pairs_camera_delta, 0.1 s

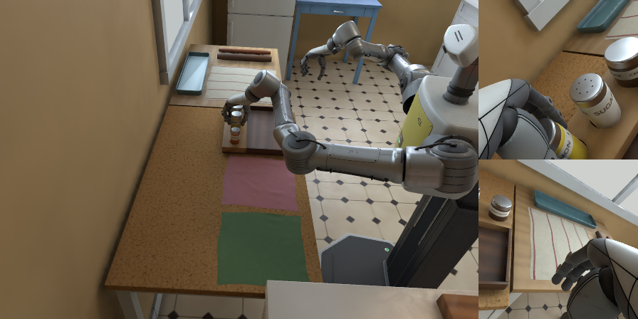R 319 -371 1507, -4 76 65, -82 -39 41, 54, tips 13 16 134, 25 85 135, 6 86 135, -11 86 132. L -12 -160 1401, -7 77 64, 92 30 -26, 36, tips 14 -23 134, 25 -74 136, 7 -77 136, -11 -70 131. Base. Camera 871, 5 -76 -65

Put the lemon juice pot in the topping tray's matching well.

R: position x=+0 y=+0 z=+0 grip=+1 thumb thumb_x=+0 thumb_y=+0 thumb_z=+0 ring ring_x=+0 ring_y=+0 ring_z=+0 | L: position x=-1 y=+9 z=+8 grip=-15 thumb thumb_x=+0 thumb_y=-18 thumb_z=-4 index index_x=-1 index_y=+9 index_z=-2 middle middle_x=+0 middle_y=+8 middle_z=-2 | base forward=+0 left=+0 turn_left=+0.0
